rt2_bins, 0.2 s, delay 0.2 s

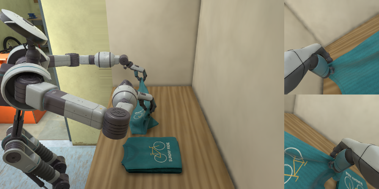R 731 -175 169, 17 -6 -98, 93 -31 18, 2, tips 24 50 152, 31 72 155, 5 72 154. L 922 354 137, 16 -7 -99, -92 36 -17, 2, tips 22 -51 152, 30 -73 155, 6 -72 154. Base. Camera 163 -1316 994, 36 80 -48, 91 -42 -1

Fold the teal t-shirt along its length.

0 138 124 115 128 130 128 255 128 128 128 128 128 128 128 128 128 136 124 117 129 129 129 255 128 128 128 128 128 128 128 128 128 128 128 128
